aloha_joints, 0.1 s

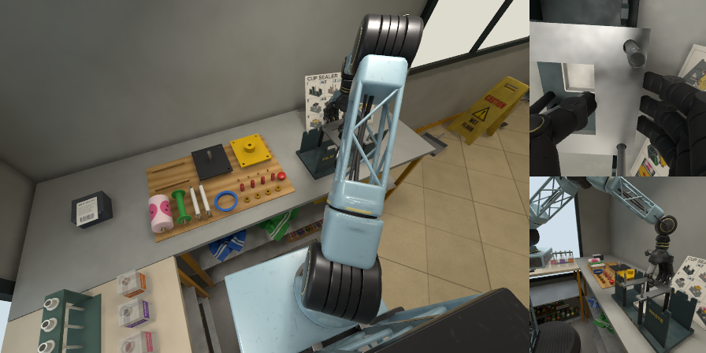R joints 33 50 -1 77 0 55 -39, 722 -451 157, -3 0 -100, 100 8 -3, 46, tips 0 -36 175, 30 34 178, 0 34 178, -30 34 178. Torso joints 545. Base. Head -19 53. Camera 10 178 888, 57 -20 -80, -33 -94 0
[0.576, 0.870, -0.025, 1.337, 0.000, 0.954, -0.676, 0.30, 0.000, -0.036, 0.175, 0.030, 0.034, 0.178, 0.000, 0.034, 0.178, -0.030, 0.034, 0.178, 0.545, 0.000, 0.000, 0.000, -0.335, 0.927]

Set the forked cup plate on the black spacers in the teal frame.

[0.574, 0.877, -0.027, 1.334, -0.002, 0.953, -0.674, 0.20, 0.000, -0.012, 0.168, 0.030, 0.021, 0.175, 0.000, 0.021, 0.175, -0.030, 0.021, 0.175, 0.545, 0.000, 0.000, 0.000, -0.335, 0.927]
